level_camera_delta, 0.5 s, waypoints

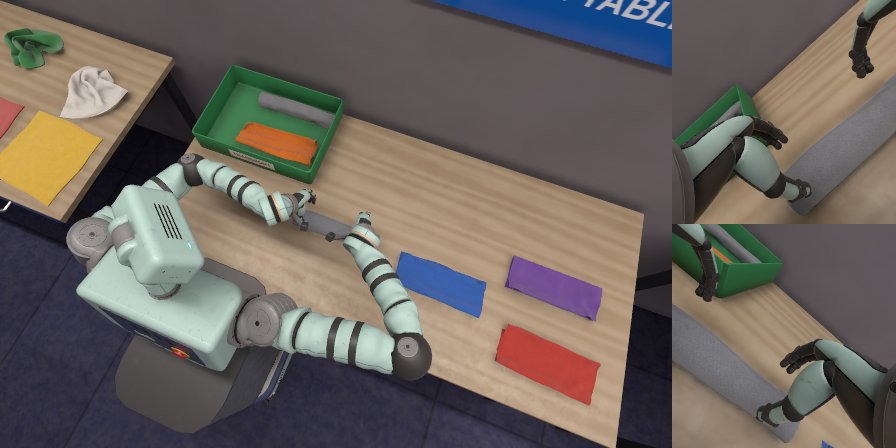R 61 1044 360, -15 99 0, 38 5 92, 58, tips 13 4 104, 18 75 105, 3 75 105. L -88 1045 423, 11 99 -10, -39 -5 -92, 57, tips 13 -4 104, 18 -74 105, 4 -75 105. Base. Camera 1122, 0 94 34, 100 0 0

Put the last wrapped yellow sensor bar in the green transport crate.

R500502502500500500501t500501500i500500500m500500500 L500502502500500500501t500499500i500500500m500501500 B500500500
